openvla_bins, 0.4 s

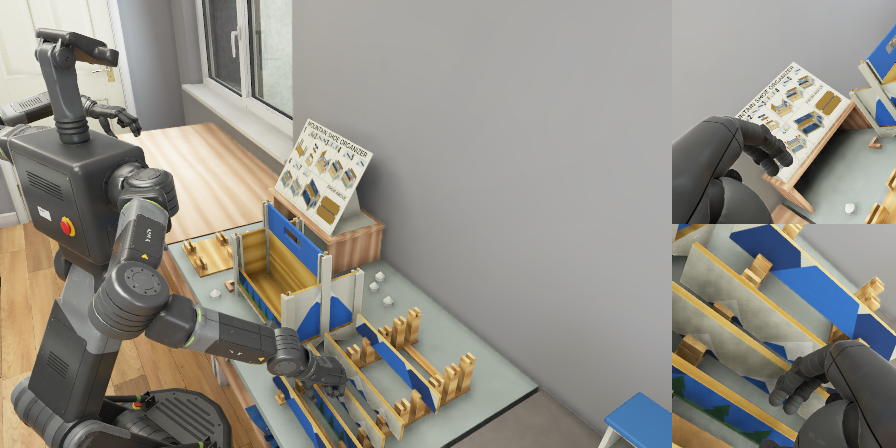R -29 385 1056, -4 87 49, 85 -23 48, 28, tips 15 25 124, 24 67 125, 7 68 125, -10 41 66, -21 39 59. L -695 -289 1557, 46 79 40, -88 37 28, 60, tips 15 -9 124, 24 -84 125, 6 -84 125, -10 -40 66, -21 -39 60. Base. Camera 1719, 4 -87 -49

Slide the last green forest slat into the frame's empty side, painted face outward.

128 139 134 128 128 128 35 128 132 128 128 123 128 128 122 128 128 128 128 128 128 128 128 128 128 128 128 128 158 128 128 128 128 128 128 128 128 128 128 128 128 128 128 128 128 128 128
